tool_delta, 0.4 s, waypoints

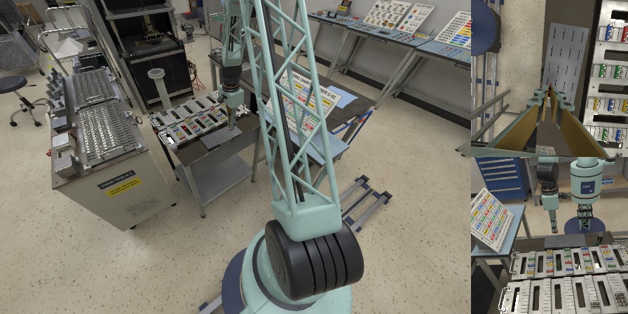R -23 700 829, 0 100 1, -57 -1 82, 6. Camera 795, 0 77 64, 100 0 0

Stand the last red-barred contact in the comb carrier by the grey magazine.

R394621486501501495494
